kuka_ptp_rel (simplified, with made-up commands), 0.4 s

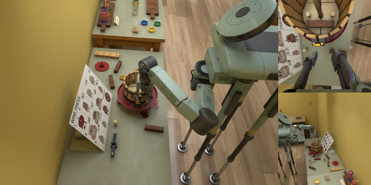R joints -84 103 64 126 64 100 40, 558 92 220, 4 -2 -100, -100 -1 -4, 42. Torso joints 617. Base. Camera 611 920 1180, -3 -67 -74, -100 -3 6

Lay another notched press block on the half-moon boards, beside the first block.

PTP_REL {A1 -4.46, A2 -3.45, A3 4.05, A4 3.82, A5 3.24, A6 -1.17, A7 33.64}
